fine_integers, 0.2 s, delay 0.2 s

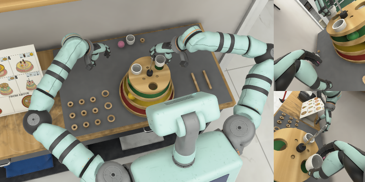R 504 -112 226, 1 0 -100, 69 73 0, 37, tips 12 14 105, 20 63 105, 5 64 105. L 611 106 184, 0 0 -100, -39 92 0, 53, tips 13 -6 105, 20 -72 106, 5 -71 105. Base. Camera -42 256 1226, 40 -20 -89, -36 -93 5
50449,-11213,22593,11549,29136,37,3720,1250,1370,10474,1976,6337,10524,541,6364,10520,61110,10596,18434,6287,-30766,69,5260,1289,-640,10466,2043,-7176,10550,542,-7146,10548,0,0,0

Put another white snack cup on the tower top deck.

50082,-11122,22071,11541,29213,7,2266,1313,2247,10326,1988,5927,10531,540,5931,10430,61150,10607,18414,6291,-30766,66,5266,1284,-673,10466,2040,-7196,10550,538,-7083,10549,-1,0,-1
